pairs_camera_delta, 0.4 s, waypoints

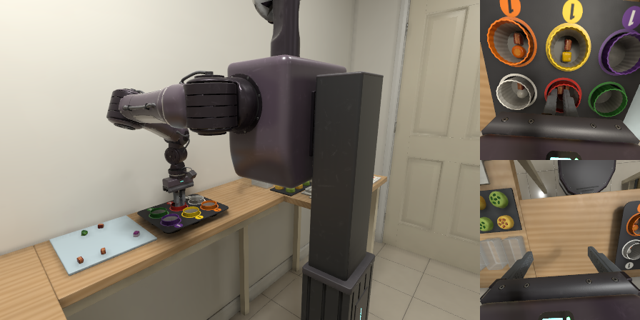R 31 29 1190, 2 97 22, -70 17 -69, 110. L -237 181 1034, 2 97 23, -70 18 -69, 12. Base. Camera 442, -2 -97 -23

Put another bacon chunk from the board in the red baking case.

R: position x=+0 y=+0 z=+0 | L: position x=+0 y=-1 z=+0 rotation rx=-0.4 ry=-0.1 rz=+0.2 grip=+15 | base forward=+0 left=+0 turn_left=+0.0
